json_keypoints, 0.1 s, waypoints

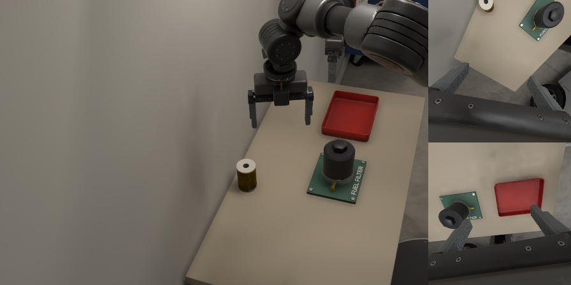R 393 -183 260, -1 0 -100, -16 -99 0, 110. L 534 199 381, 0 0 -100, -99 -10 0, 110. Camera 493 1133 1187, 16 -72 -68, -99 -12 -10
{"right": {"points": [393.6, -183.1, 380.2, 403.0, -118.7, 260.2, 382.2, -247.1, 260.2]}, "left": {"points": [533.5, 198.2, 501.5, 469.4, 192.0, 381.2, 598.7, 205.2, 381.8]}}

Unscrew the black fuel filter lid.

{"right": {"points": [403.2, -205.6, 323.9, 418.0, -142.5, 203.9, 388.6, -269.1, 204.0]}, "left": {"points": [509.6, 169.0, 471.0, 459.2, 209.8, 350.9, 560.3, 128.2, 351.0]}}
